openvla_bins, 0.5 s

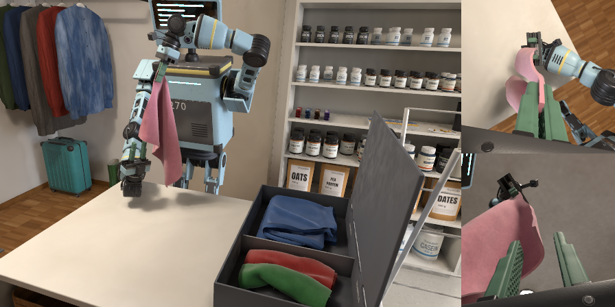R -363 -35 1197, 25 -89 -37, -66 13 -74, 35. L -276 -285 1152, -39 91 17, -51 -37 78, 3. Base. Camera 1467, 4 -94 -35

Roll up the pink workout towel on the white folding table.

136 98 116 128 130 129 73 128 128 128 128 128 128 1 128 128 128
